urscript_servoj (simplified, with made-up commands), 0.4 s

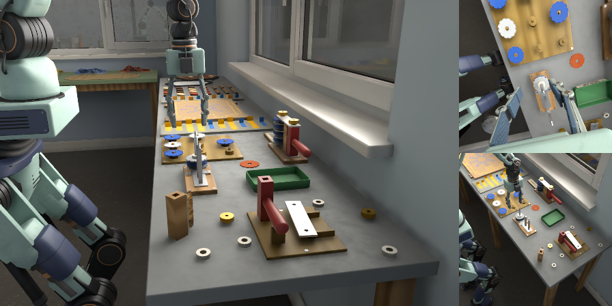R joints 24 22 28 125 -18 36 -74, 415 0 140, 1 0 -100, 100 0 1, 68. Torso joints 336. Base. Camera 366 -1000 384, 15 93 -33, 99 -16 -1
servoj([0.4273, 0.3861, 0.4858, 2.1879, -0.3076, 0.6224, -1.2937])
rq_move(129)
set_torso([0.336])
set_base([0.000, 0.000, 0.0000])

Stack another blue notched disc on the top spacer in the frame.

servoj([0.1904, 0.4139, 0.4534, 2.2938, -0.3775, 0.4972, -1.0089])
set_base([0.000, 0.000, 0.0002])
